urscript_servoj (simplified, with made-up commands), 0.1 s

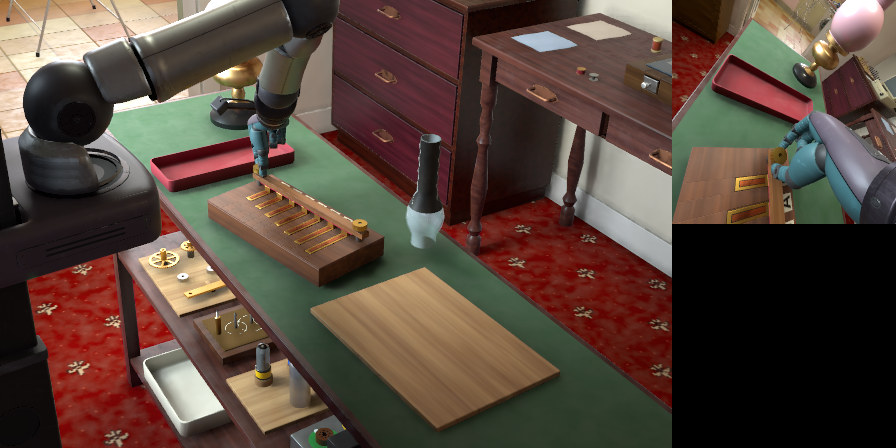R joints 10 73 47 92 -62 12 -10, 516 292 84, -1 -1 -100, 34 94 -1, 13, tips 14 26 125, 16 63 125, 7 45 62, -10 42 56, -22 42 50. Torso joints 810. Base. Camera -311 -1161 940, 49 71 -51, 83 -56 2
servoj([0.1807, 1.2781, 0.8192, 1.6091, -1.0751, 0.2121, -0.1700])
rq_move(220)
set_thumb([0.014, 0.026, 0.125])
set_index([0.016, 0.063, 0.125])
set_middle([0.007, 0.045, 0.062])
set_ring([-0.010, 0.042, 0.056])
set_little([-0.022, 0.042, 0.050])
set_torso([0.810])
set_base([0.000, 0.000, 0.0000])

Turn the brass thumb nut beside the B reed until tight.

servoj([0.3139, 1.4967, 1.1219, 1.4850, -0.9869, 0.5956, -0.7478])
rq_move(210)
set_thumb([0.015, 0.024, 0.124])
set_index([0.016, 0.066, 0.125])
set_little([-0.021, 0.042, 0.050])
